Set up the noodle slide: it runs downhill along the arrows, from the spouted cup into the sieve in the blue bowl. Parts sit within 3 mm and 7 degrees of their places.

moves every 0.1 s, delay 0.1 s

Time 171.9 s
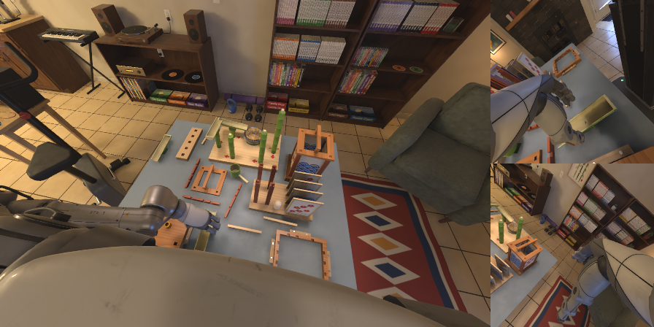C555 R635545315500600500503500600104t509490633i525612635m506613635r489613631e661539218 L465670292500600500401500515068t512491634i525408635m507407635r489407631e364585278 E512555

L500518501t501495500i500506500m500505500r500505500
L500522500r500505500
L500521499t501496500i500505500m500505500r500505500
L500517499t501496500i500505500m500505500r500505500
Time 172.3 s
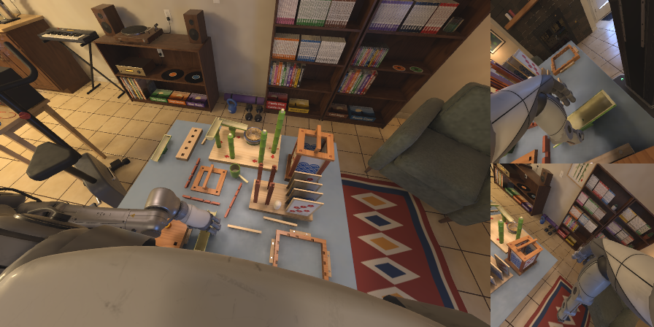C555 R635545315500600500503500600104t509490633i525612635m506613635r489613631e661539218 L465675293500600500401500515061t512488634i525412635m507410635r489410631e365588277 E512555

L499511500t501496500i500505500m500505500r500505500
L499505499t501496500i500505500m500505500r500505500
L500501499t501496500i500505500m500505500r500505500
Lt501496500i500504500m500505500r500505500
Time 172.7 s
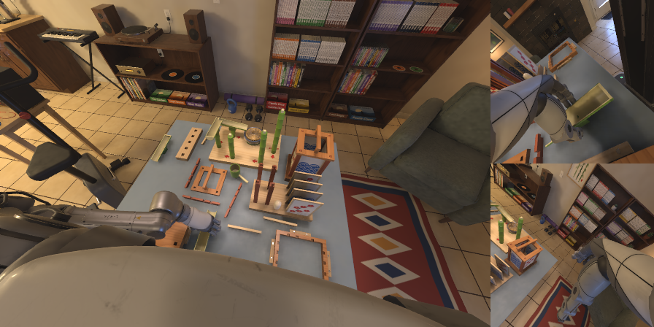C555 R635545315500600500503500600104t509490633i525612635m506613635r489613631e661539218 L465682293500600500401500515049t513483634i525418635m507417635r489417631e366591277 E512555

Lt501496500i500504500m500505500r500504500
Lt501496500i500504500m500505500r500504500
Lt501496500i500504500m500505500r500504500
Lt500501500i500504500m500505500r500504500
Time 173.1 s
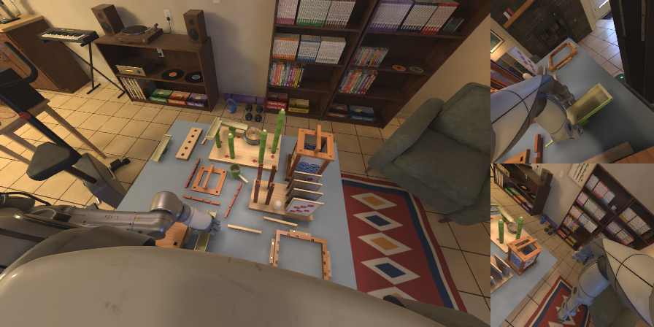C555 R635545315500600500503500600104t509490633i525612635m506613635r489613631e661539218 L465682293500600500401500515039t514479634i525424635m507423635r489422631e367592277 E512555

Li500505500m500500499r500499500
Lt501491498i500503499m500502499r500501500
Lt502480496i499505498m500503498r500502500
Lt503473494i499509497m500506498
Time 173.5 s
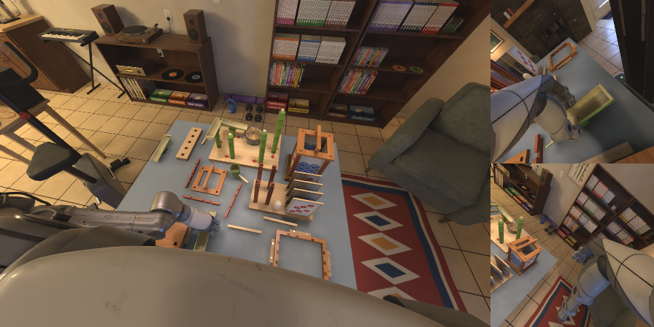C555 R635545315500600500503500600104t509490633i525612635m506613635r489613631e661539218 L465682293500600500401500515038t514480634i525427635m507425635r489423631e367592277 E512555

Lt502477495i499511497m500507498r500504499
Lt502478495i499512497m500508498
Lt501479495r500505499
Lt501478495r500504499
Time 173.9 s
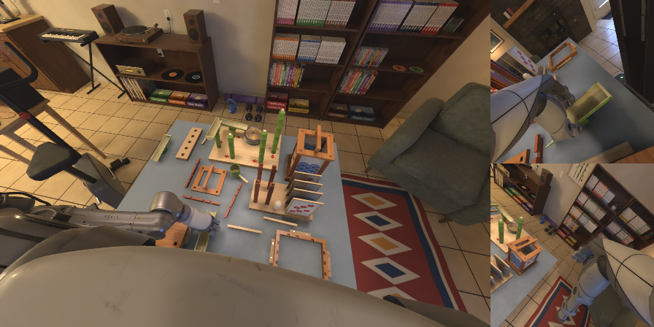C555 R635545315500600500503500600104t509490633i525612635m506613635r489613631e661539218 L465682293500600500401500515034t514476634i525426635m507425635r489423631e367592277 E512555

Lt501478495
L499498499t501478495
L499492499t501478495
L499484499t501478495
L500478500t501478495
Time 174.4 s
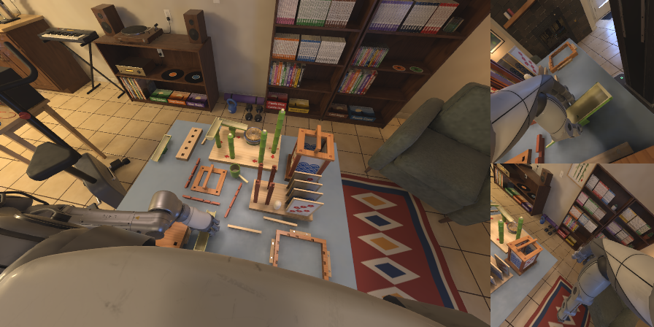C555 R635545315500600500503500600104t509490633i525612635m506613635r489613631e661539218 L465681293500600500401500515034t514477634i525427635m507426635r489424631e366591277 E512555

L500473501t501478495
L502467507500497499500t501478495
L504464516500492499500t501478495e496477514
L506469527500488500500t501478495e500483517
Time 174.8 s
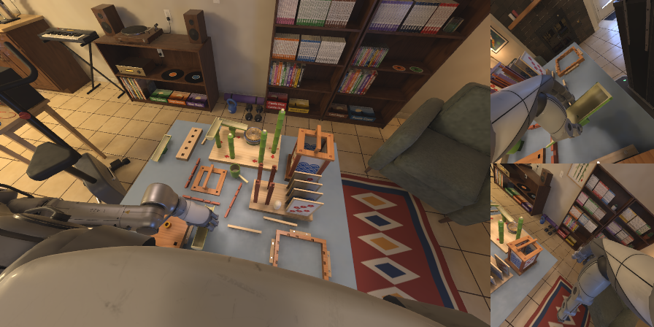C555 R635545315500600500503500600104t509490633i525612635m506613635r489613631e661539218 L466667295501600500401501512034t514477634i525427635m507426635r489424631e364584278 E512555

L508477536500484500500t501478495e504496512
L509481539500482500500t501478495
L509482539501482500500t501478495
L509482539501483500500t501478495
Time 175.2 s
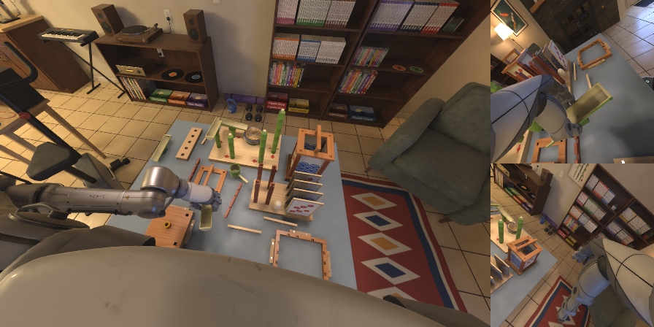C555 R635545315500600500503500600104t509490633i525612635m506613635r489613631e661539218 L469657311500600500401500488034t514477634i525427635m507426635r489424631e364581284 E512555

L510481539501483500500t501478495i499511498
L510481539501482500500t501478495
L509482540501482500500t501478495
L509482539500482500500t501478495
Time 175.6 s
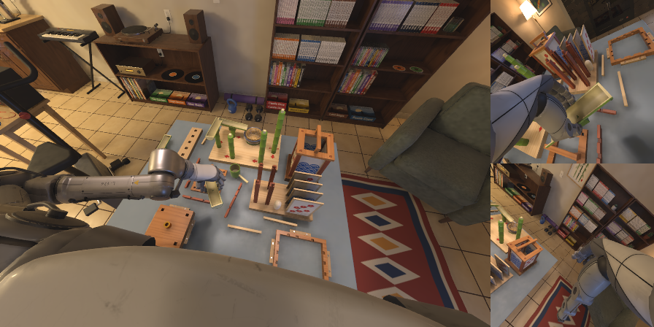C555 R635545315500600500503500600104t509490633i525612635m506613635r489613631e661539218 L473650326500600500406500465035t514477634i525427635m507426635r489424631e368585288 E512555

L509481538501482500500t501478495
L509481539501482500500t501478495
L510481539501483500500t501478495
L510481539501483500500t501478495
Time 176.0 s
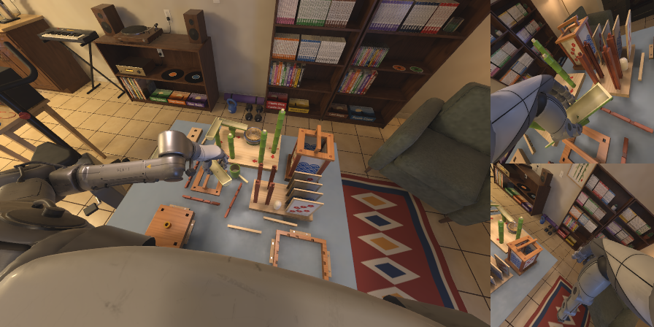C555 R635545315500600500503500600104t509490633i525612635m506613635r489613631e661539218 L477641346500600500421500438035t514477634i525427635m507426635r489424631e374591296 E512555

L509481539501483500500t501478495
L509482539501482500500t501478495
L509481539501482500500t501478495
L509481539501482500500t501478495
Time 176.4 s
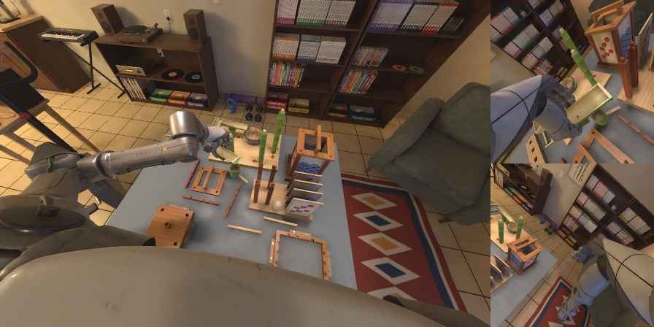C555 R635545315500600500503500600104t509490633i525612635m506613635r489613631e661539218 L481634361500600500438500422035t514477634i525427635m507426635r489424631e384595306 E512555

L509481539500483501500t501478495
L509481538500483501500t501478495
L509482538501483500500t501478495e531496527
L509487536501484500500t501478495e530497524
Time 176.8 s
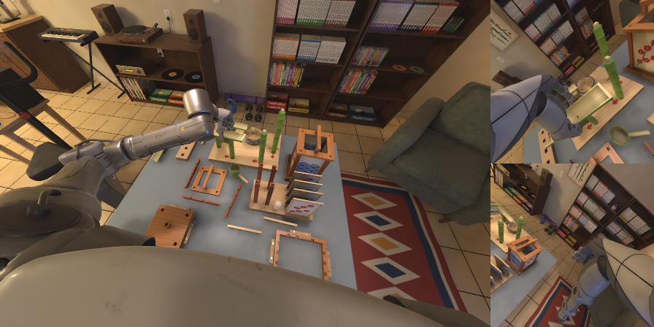C555 R635545315500600500503500600104t509490633i525612635m506613635r489613631e661539218 L485625381500600499464499407035t514477634i525427635m507426635r489424631e396595318 E512555

L507493532501485500500t501478495i499511497e528499519
L504505519501491500500t501478495
L501514506t501478495
L498512499501500501500t501478495
